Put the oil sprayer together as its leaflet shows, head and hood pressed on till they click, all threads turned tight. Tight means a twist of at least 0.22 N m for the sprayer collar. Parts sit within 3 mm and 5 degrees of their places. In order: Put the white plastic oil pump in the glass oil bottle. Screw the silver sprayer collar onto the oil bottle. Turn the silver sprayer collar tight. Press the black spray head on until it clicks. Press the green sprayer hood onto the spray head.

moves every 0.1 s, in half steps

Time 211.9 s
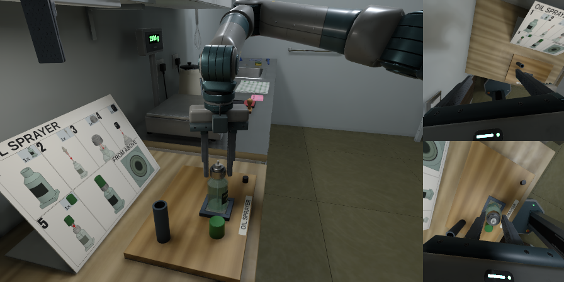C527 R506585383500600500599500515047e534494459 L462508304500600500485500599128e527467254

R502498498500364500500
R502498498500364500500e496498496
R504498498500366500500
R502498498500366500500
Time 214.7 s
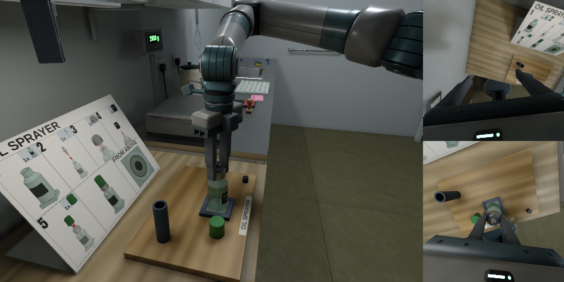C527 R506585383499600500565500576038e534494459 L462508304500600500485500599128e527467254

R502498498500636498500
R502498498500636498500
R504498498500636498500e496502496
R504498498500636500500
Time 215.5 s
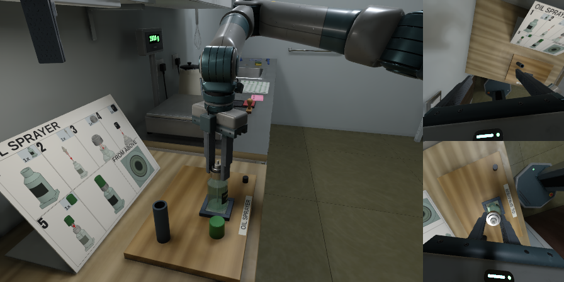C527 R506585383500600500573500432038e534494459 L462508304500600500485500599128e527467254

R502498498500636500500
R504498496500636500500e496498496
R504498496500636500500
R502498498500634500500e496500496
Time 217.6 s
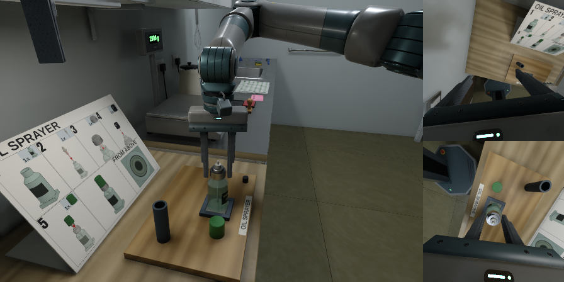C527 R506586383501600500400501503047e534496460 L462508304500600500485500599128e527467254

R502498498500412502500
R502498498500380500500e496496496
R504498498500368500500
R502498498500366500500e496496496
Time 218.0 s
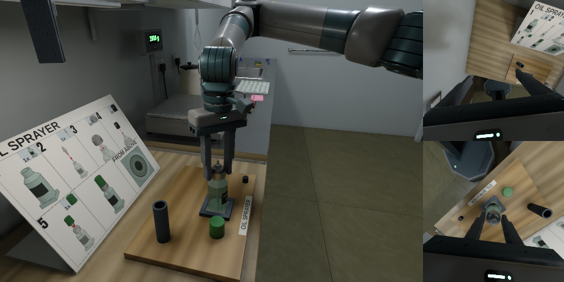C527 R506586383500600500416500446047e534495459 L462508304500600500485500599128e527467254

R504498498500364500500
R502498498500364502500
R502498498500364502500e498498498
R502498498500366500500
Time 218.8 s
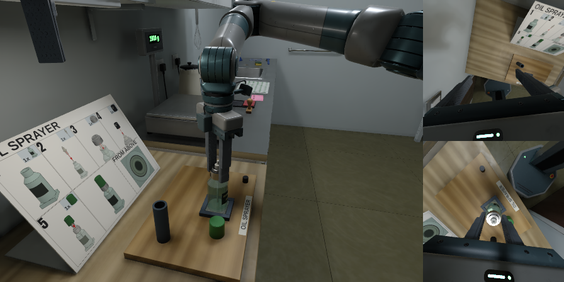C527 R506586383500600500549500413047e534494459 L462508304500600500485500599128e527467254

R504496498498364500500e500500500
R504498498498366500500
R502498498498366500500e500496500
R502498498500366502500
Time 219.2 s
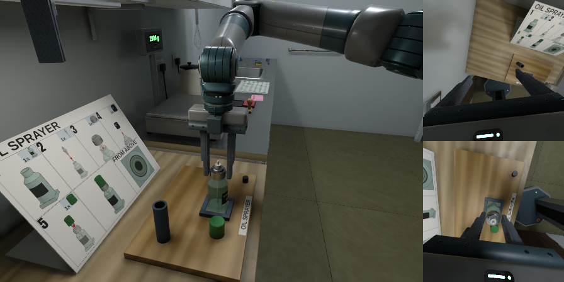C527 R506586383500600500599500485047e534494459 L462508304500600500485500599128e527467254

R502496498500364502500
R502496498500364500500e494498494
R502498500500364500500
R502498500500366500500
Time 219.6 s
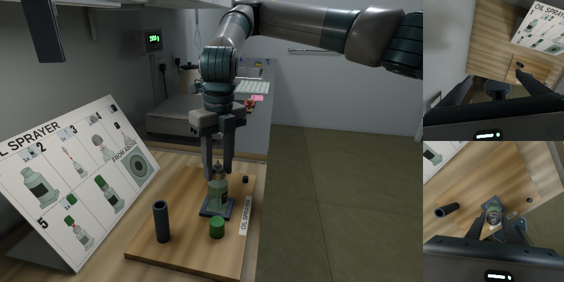C527 R506586383500600500585500553047e534494459 L462508304500600500485500599128e527467254

R502498498500364500500e494498494
R502498498500364500500
R502498498500364500500
R504498498500366502500e498498498
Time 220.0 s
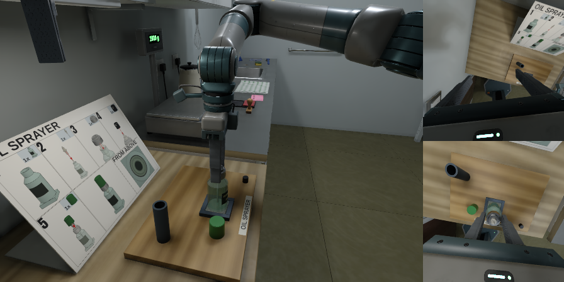C527 R506586383501600500510500600047e534494459 L462508304500600500485500599128e527467254

R504498498500366502500
R502498498500366502500
R502498498500372500500e496498496
R502498498500410500500
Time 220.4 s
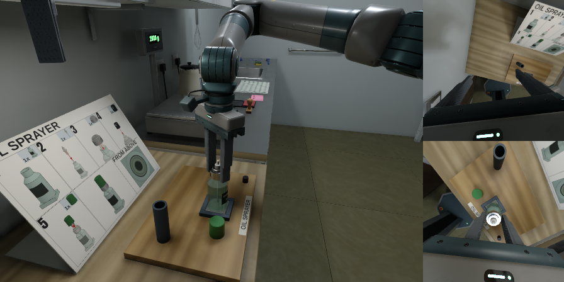C527 R506586383500600500443500582047e534494459 L462508304500600500485500599128e527467254

R502498498500452500500
hold
R502498498500496500460
R502498498500500500460
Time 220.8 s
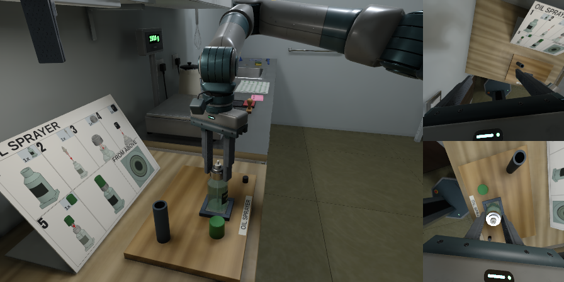C527 R506586383500600500421500561042e534493459 L462508304500600500485500599128e527467254

R502498498500500500460
R504498498502502500490
R504498498500508500490
R504498498500544500490
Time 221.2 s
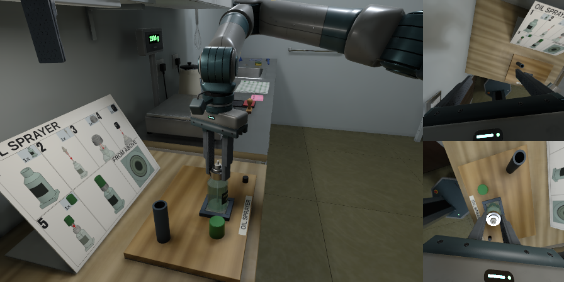C527 R506586383500600500422500562038e534493459 L462508304500600500485500599128e527467254

R502498500500584500500
R502498498500616500500e496502496
R502498498500626500500
R502498498500630500500e498496498
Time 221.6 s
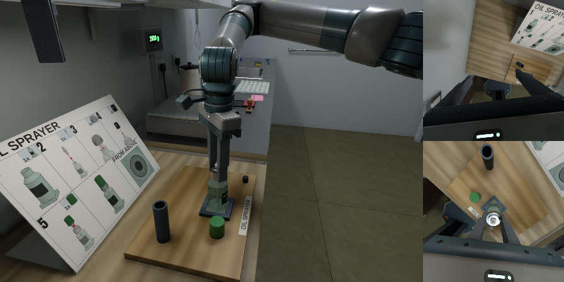C527 R506586383500600500460500591038e534494459 L462508304500600500485500599128e527467254

R502498498500630500500
R502498498500630498500
R502498498500630498500e496500496
R504498498500630500500
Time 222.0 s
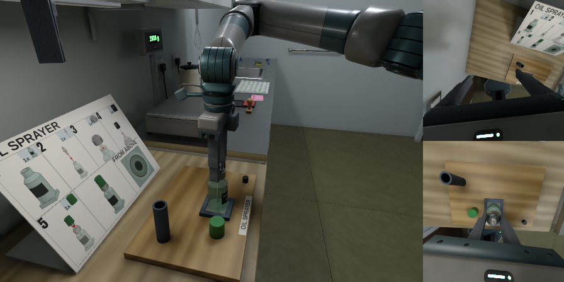C527 R506586383500600500544500590038e534494459 L462508304500600500485500599128e527467254

R504498498500630500500
R504498498502630500500e496502498
R502498498500622498500
R502498498500586498500
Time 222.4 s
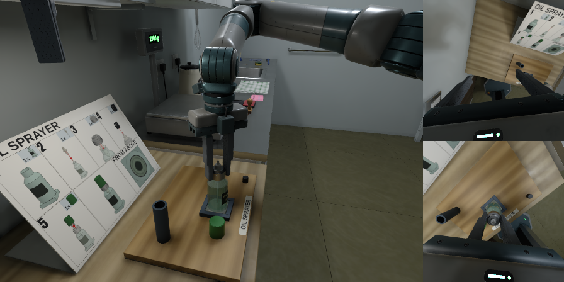C527 R506586383500600500594500534038e534494459 L462508304500600500485500599128e527467254

R502498498500546500500
hold
hold
hold
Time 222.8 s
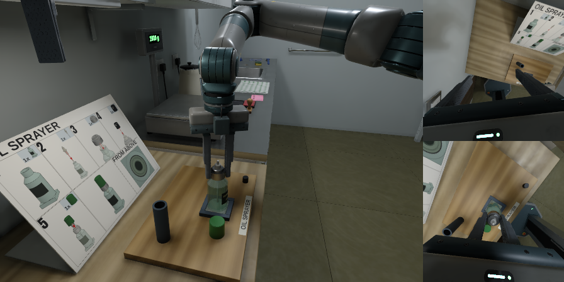C527 R506586383500600500599500515038e534495459 L462508304500600500485500599128e527467254

R504498498500514500500
R504498498500528500500
R502498498500538500500
R502498498500540498500e496496496
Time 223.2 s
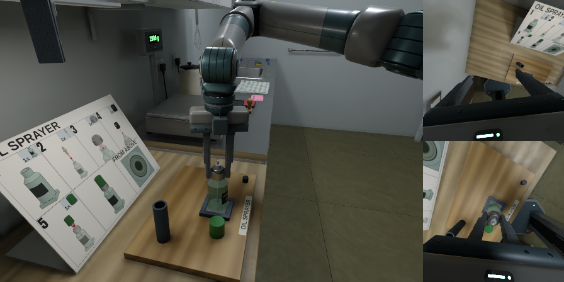C527 R506586383499600500600501502038e534495459 L462508304500600500485500599128e527467254

R502498498500540498500
R504498498500538500500
R504498498500528500500
hold
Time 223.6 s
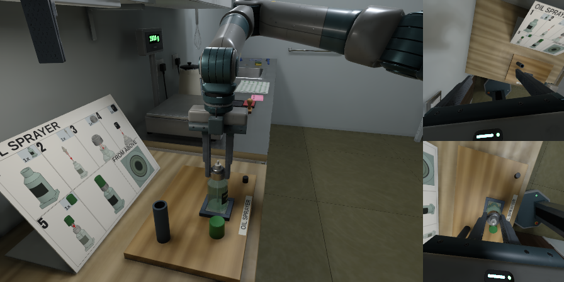C527 R506586383500600500598500481038e534494459 L462508304500600500485500599128e527467254

hold
hold
R502498498500502500518
hold
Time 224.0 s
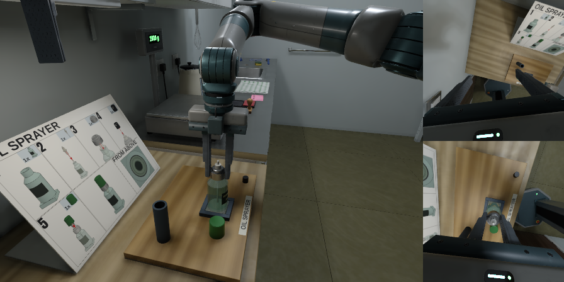C527 R506586383500600500598500479046e534494459 L462508304500600500485500599128e527467254

hold
hold
R502492498
R504470500
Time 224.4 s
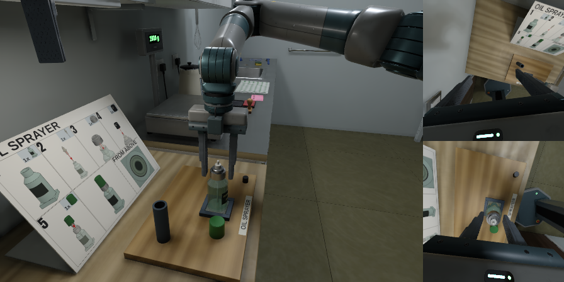C527 R506586383500600500598500478056e534494459 L462508304500600500485500599128e527467255

R510446506
R529434531
R549440558
R568466583e597510573
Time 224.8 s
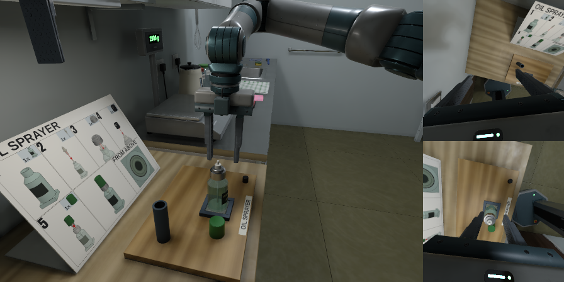C527 R511576389499600499598500478056e541492465 L462508304500600500485500599128e527467254

R576496594502500500484
R576530596502500498500
R572552588
R562574577
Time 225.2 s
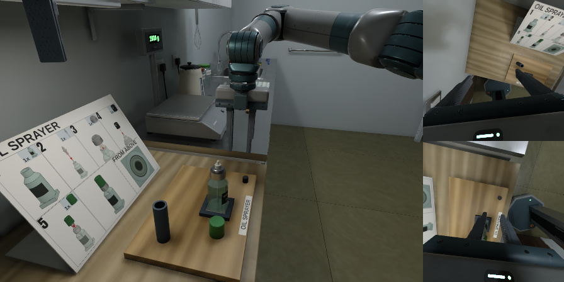C527 R522579404500600499598500478040e560499478 L462508304500600500485500599128e527467254

R555588565
R540592546
R527586527
R513568513
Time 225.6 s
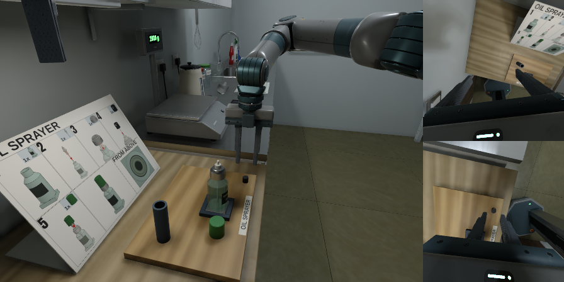C527 R529597413500600500598500478040e572508483 L462508304500600500485500599128e527467254

R506548502
R502524500
R502508498
hold
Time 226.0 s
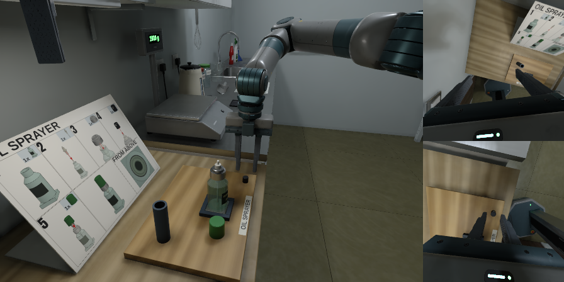C527 R529602414500600500598500478040e571509483 L462508304500600500485500599128e527467254

hold
hold
R502514496
R502530496
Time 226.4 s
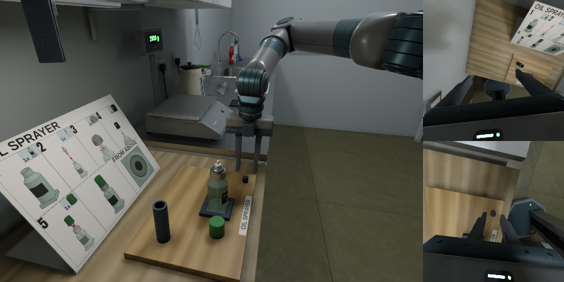C527 R530603413500600500598500478040e571509483 L462508304500600500485500599128e527467254

R502546496
R502550498e484518493
R502540498
R502526498
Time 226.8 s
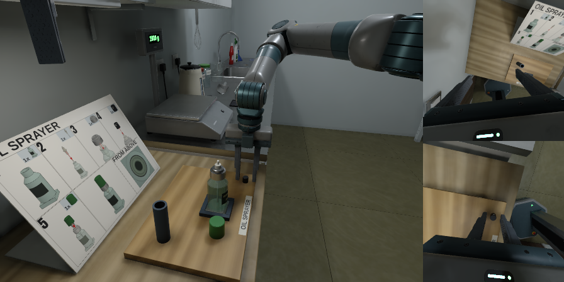C527 R530611413501600500598499478040e568511482 L462508304500600500485500599128e527467255

hold
hold
hold
R502498498500500500460
hold
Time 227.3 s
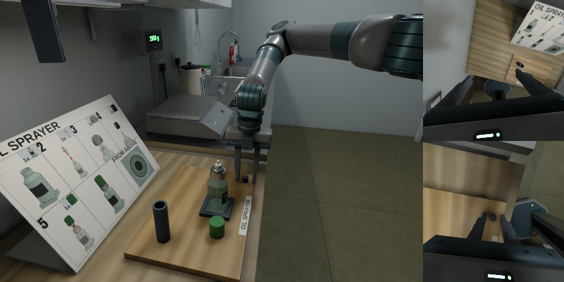C527 R529612413500600500598500478028e567512482 L462508304500600500485500599128e527467255

hold
hold
R502494498
R500472494
R495446488
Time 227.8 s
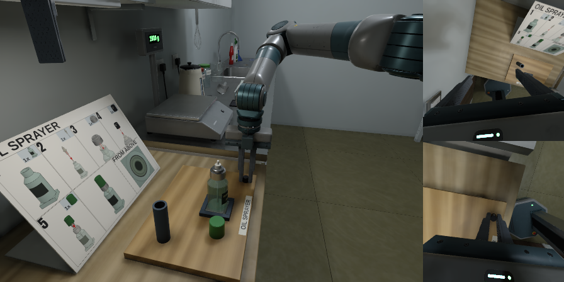C527 R529611413500600500598500478018e568512482 L462508304500600500485500599128e527467255

R479418471
R466402452
R455396438
R451396430500500500500
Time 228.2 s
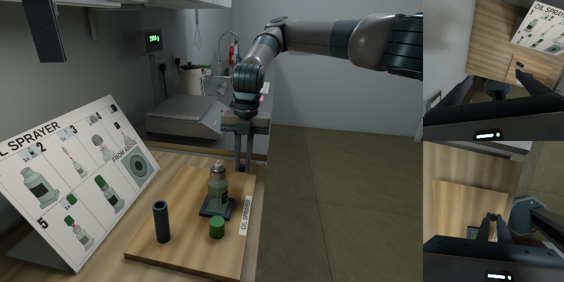C527 R524596407500600500598500478018e562508480 L462508304500600500485500599128e527467255

R447400427
R448400425
R446404425e417442444
R446410423
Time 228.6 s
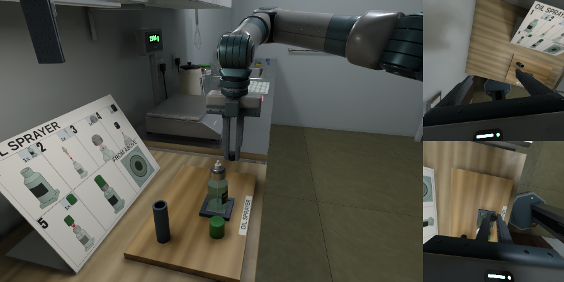C527 R515579394500600500598500478018e548499471 L462508304500600500485500599128e527467255

R447428427
R457452436
R472482459
R487504479
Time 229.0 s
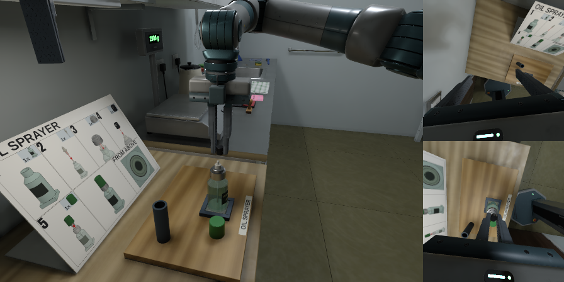C527 R507570384500600500598500478018e537492462 L462508304500600500485500599128e527467254

R498512494
hold
R504500498
hold
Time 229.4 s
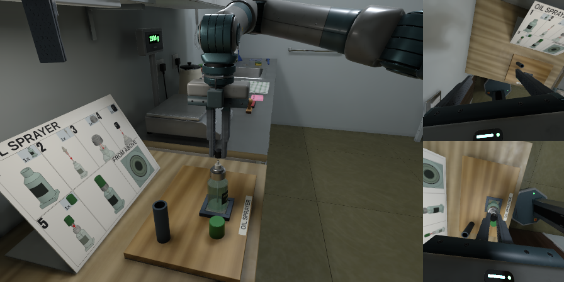C527 R506571383500600500598500478018e536493461 L462508304500600500485500599128e527467254

hold
hold
hold
hold
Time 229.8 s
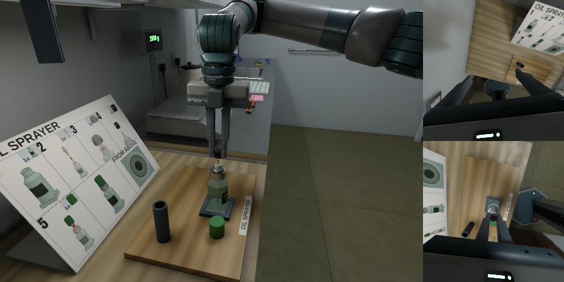C527 R506571383500600500598500478018e536493461 L462508304500600500485500599128e527467254

hold
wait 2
R502504498
R502510498
R502514498
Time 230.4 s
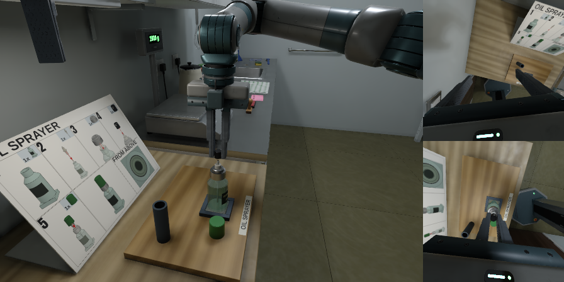C527 R506572383500600500598500478018e536494461 L462508304500600500485500599128e527467254

R502514498
R502512498
R504510498
R504506498
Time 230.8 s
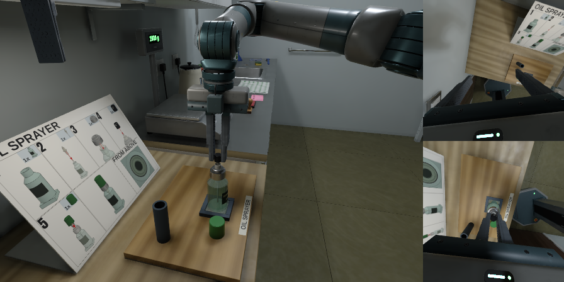C527 R506574383500600500598500478018e536495461 L462508304500600500485500599128e527467254

hold
hold
hold
R502506498
R502510498
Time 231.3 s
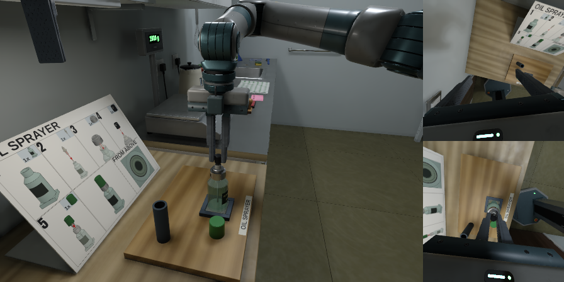C527 R506575383500600500598500478018e536495461 L462508304500600500485500599128e527467254

R502514500
R502518500
R502520500
R502522500
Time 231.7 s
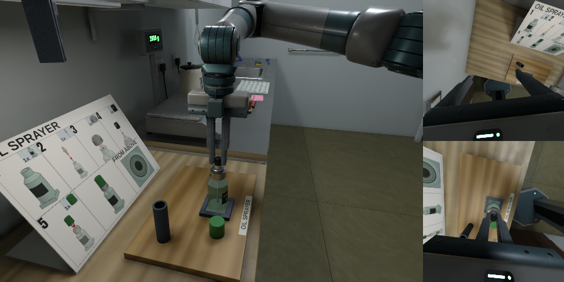C527 R506576383500600500598500478018e536496461 L462508304500600500485500599128e527467254

hold
hold
hold
R502508500
R502502500500500500539
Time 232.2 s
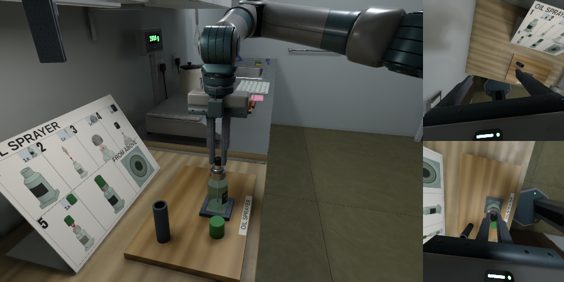C527 R506576383500600500598500478018e536496461 L462508304500600500485500599128e527467255

R502500500
hold
hold
R506492494e494490492
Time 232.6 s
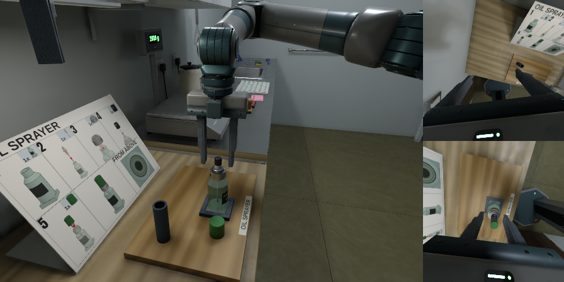C527 R506577383500600500598500478057e536496461 L462508304500600500485500599128e527467254

R505484484
R502478468
R497502440
R496538416
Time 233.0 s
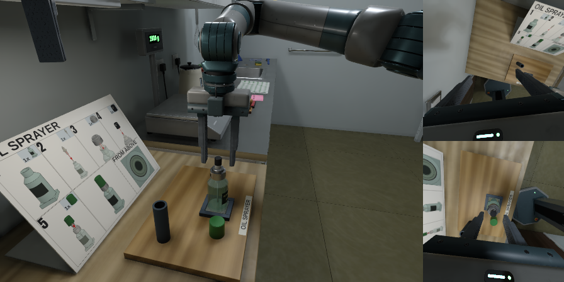C527 R506575378500600500598500478057e533494458 L462507304500600500485500599128e527467254

R499574406
R498590410e426538418
R501594432
R502588456
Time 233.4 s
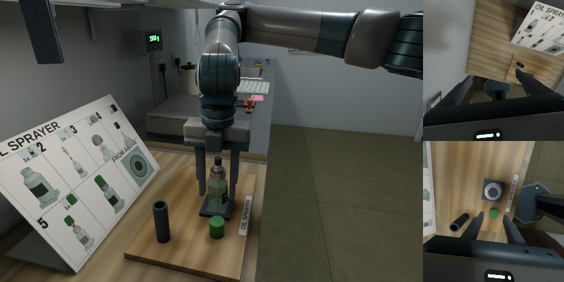C527 R505589363500600500598500478057e520499444 L462508303500600500485500599128e527467255

R503568478
R502548490
hold
R502510498500500500500
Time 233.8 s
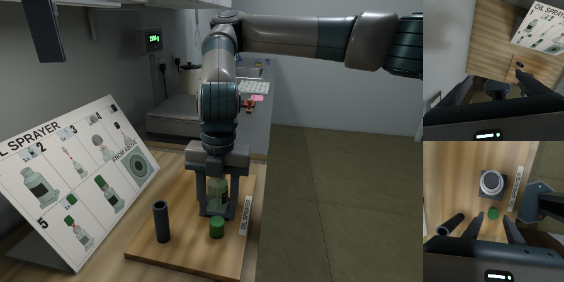C527 R505599361500600500598500478057e517505441 L462508304500600500485500599128e527467255

hold
hold
hold
R502512500
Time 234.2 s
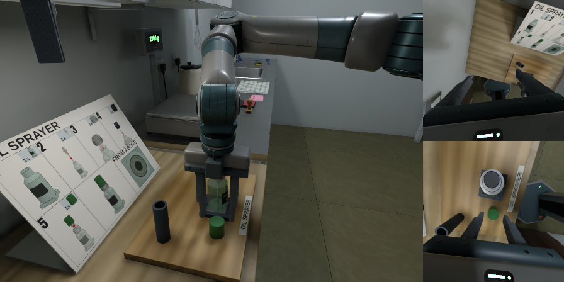C527 R505599361500600500598500478057e517505440 L462508304500600500485500599128e527467255

R500528500
R500544498
R502546498e493526488
R502538498e494520492
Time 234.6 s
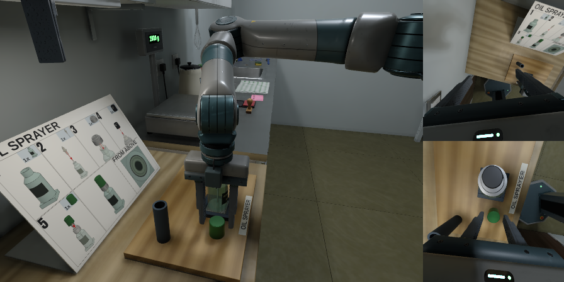C527 R505606361500600500598500478057e516509440 L462508304500600500485500599128e527467255

R502522498e496512494
R502510498e498506498
hold
hold
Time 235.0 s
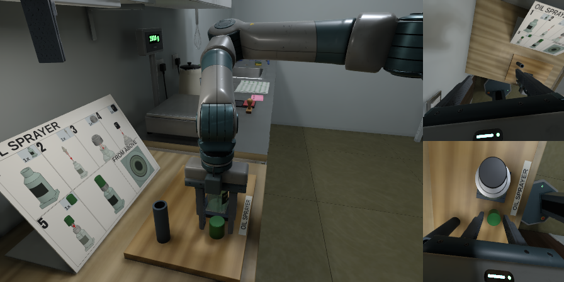C527 R505609361500600500598500478057e516510439 L462508304500600500485500599128e527467254

R504498498500500500460
R502498498500500500460
R502498498500500500460
R502498498500500500490
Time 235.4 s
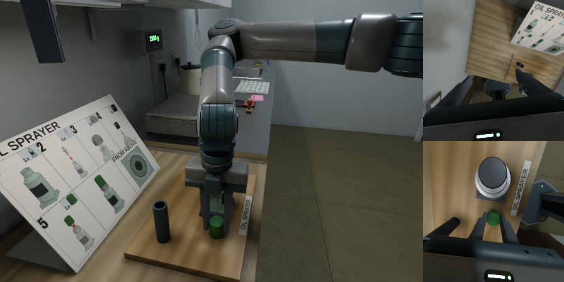C527 R505609361500600500598500478037e516510439 L462508304500600500485500599128e527467254

R504494498500500500490
R504472498500500500490
R502444500
R502410502
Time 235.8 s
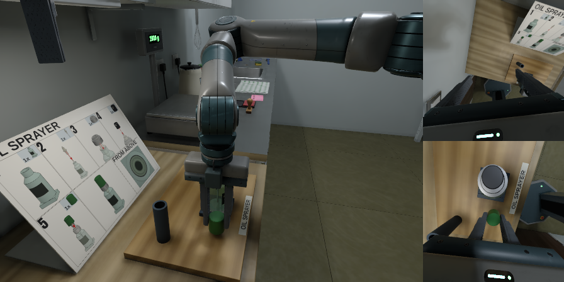C527 R505603361500600500598500478037e517509440 L462508304500600500485500599128e527467254

R502388508
R503374516e523430525
R505374524e529426527
R506376536
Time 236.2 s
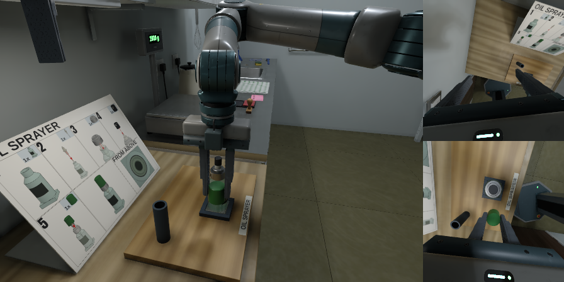C527 R505583364500600499598500478037e521497445 L462508304500600500485500599128e527467254

R506382546
R505388562
R509404572
R508438574502500500500
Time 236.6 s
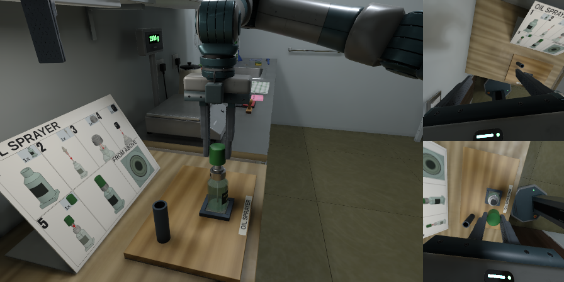C527 R506564375500600499598500478037e530489455 L462508304500600500485500599128e527467254

R509474568
R506504544
R503516520
R502516502
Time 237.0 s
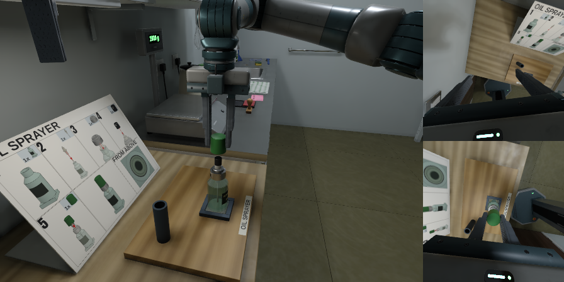C527 R506564383500600500598500478037e537491461 L462508304500600500485500599128e527467254

hold
R502500498
hold
hold
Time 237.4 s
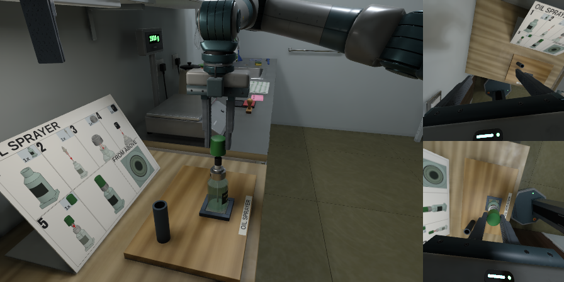C527 R506565383500600500598500478037e537491461 L462508304500600500485500599128e527467254

hold
hold
hold
R504524496e494504496
R504548498
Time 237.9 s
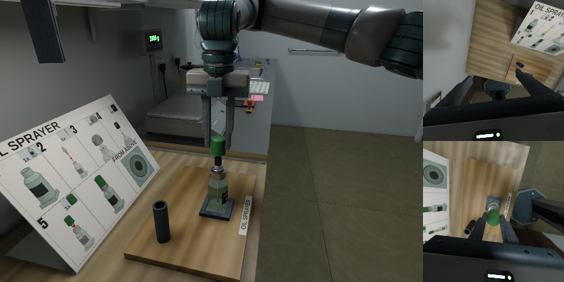C527 R506566383500600500598500478037e537491461 L462508304500600500485500599128e527467254

R504556498
R502542498
R502528498
R502518498
